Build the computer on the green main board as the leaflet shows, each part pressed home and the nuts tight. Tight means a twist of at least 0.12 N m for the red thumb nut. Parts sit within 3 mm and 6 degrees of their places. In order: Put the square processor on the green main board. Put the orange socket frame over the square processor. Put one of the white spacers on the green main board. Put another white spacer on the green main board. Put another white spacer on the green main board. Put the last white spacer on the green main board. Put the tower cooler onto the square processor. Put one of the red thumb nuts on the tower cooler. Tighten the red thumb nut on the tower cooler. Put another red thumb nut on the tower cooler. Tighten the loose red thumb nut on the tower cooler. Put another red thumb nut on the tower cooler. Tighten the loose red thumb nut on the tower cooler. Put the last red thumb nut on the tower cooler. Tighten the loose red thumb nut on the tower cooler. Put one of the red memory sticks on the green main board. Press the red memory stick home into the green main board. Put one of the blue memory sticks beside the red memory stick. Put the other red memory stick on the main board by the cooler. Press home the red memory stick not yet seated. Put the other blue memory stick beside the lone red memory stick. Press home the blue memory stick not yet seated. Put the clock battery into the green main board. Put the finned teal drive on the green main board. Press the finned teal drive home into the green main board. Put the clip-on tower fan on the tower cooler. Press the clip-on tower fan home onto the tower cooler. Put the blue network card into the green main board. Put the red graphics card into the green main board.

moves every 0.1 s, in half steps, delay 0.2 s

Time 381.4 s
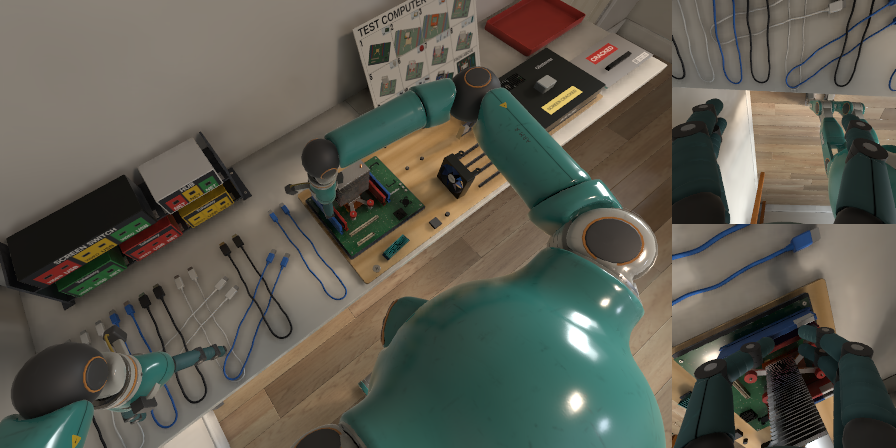C565 R484683346494598518474482595025t500481642i512524647m488524647e557615360 L428648244500600499582500558126t500575645i512426647m488426647e445568175

Rt500486507
Rt500484507
Rt500483507
R498534511t500482507
R499514509t500481507
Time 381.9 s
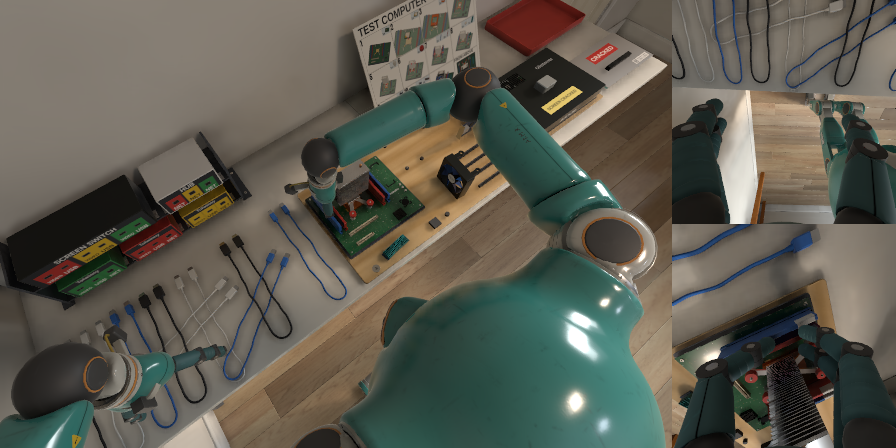C565 R484683347494598517474482595026t500481643i512524647m488524647e557615360 L428648244500600499582500558126t500575645i512426647m488426647e445568176

R497492508t500481506
R496482502t500482504
R494474491e492476495
R481462474t500499499
R470460462t500510497
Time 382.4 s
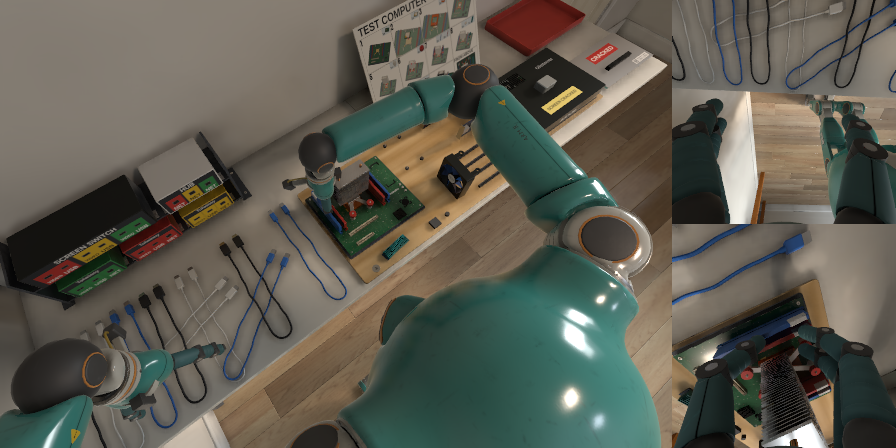C565 R483680348495598518474481595043t500463649i512524647m488524647e557612360 L428648245500600499582500558126t500575645i512426647m488426647e445568175

R478476472t500512497
R492492490t500510498
Rt500505499
Rt500502499
Ri500501500
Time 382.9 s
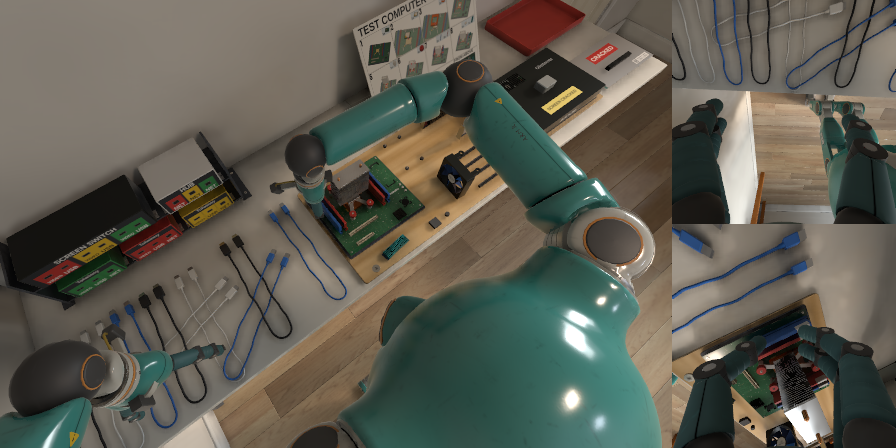C565 R479673342495598519475480595033t500473646i512524647m488524647e552609358 L428648245500600499582500558126t500575645i512426647m488426647e445568175

Rt500493502i500508502m500507502
Rt500477505i500524504m500523504
Rt500464503i500539502m500538502
Rt500461498i500540498m500538498
Ri500529496m500530496
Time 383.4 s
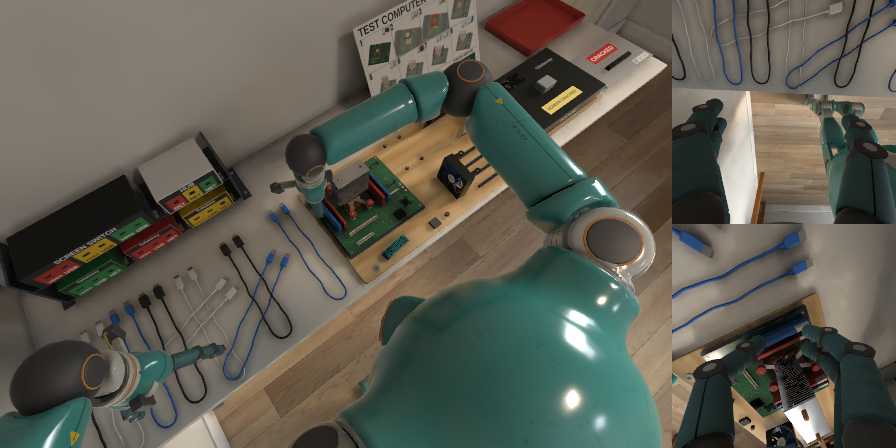C565 R479673342494598519475480595059t500461650i512538650m488537651e552609358 L428648245500600499582500558126t500575645i512426647m488426647e445568175

Rt500483495m500517496
Ri500506498
Rt500496499
hold
R501500498501498498500t500505501i500496500m500496500
